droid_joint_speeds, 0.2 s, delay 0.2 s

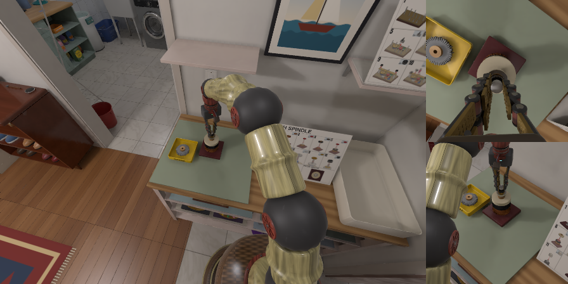R joints -19 33 23 67 0 57 -4, 697 229 1023, 0 -1 -100, 40 -92 1, 18. Torso joints 286. Camera 54 198 1769, 60 2 -80, 4 -100 0

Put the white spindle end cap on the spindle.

[0.00, 0.00, 0.00, 0.00, 0.00, 0.00, 0.00, 0.79, 0.000]
